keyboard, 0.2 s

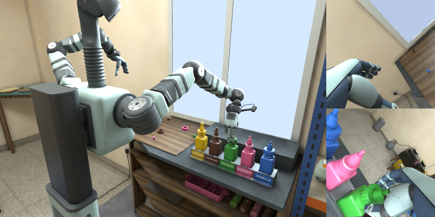R 301 442 867, 0 100 0, -47 0 -88, 35, tips 13 14 105, 20 62 105, 5 61 106, -8 36 47. L -253 200 1277, 0 100 0, -50 0 -86, 81, tips 13 10 103, 18 -89 104, 3 -89 105, -11 -90 102. Base. Camera 593, -1 32 95, 100 2 0

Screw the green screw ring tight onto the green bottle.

R> w1 e25 x15
